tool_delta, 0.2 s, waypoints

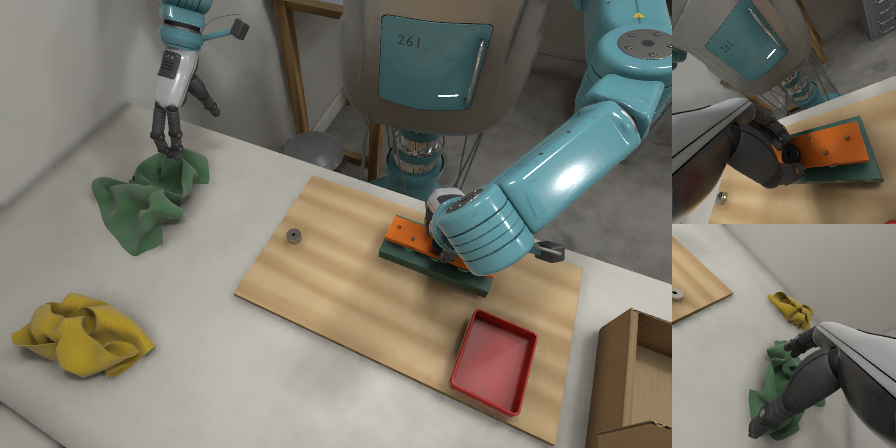R -272 463 524, 0 100 0, -44 0 -90, 96, tips 15 -12 123, 21 106 124, 4 106 125. L 138 512 311, 0 100 0, 4 0 -100, 32, tips 15 -24 124, 21 -70 125, 4 -71 126. Base. Camera 592, -4 83 56, 100 5 0

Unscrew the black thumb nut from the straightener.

R500500500 L500500500500500498492t500494500i500506500m501508499 B500500500
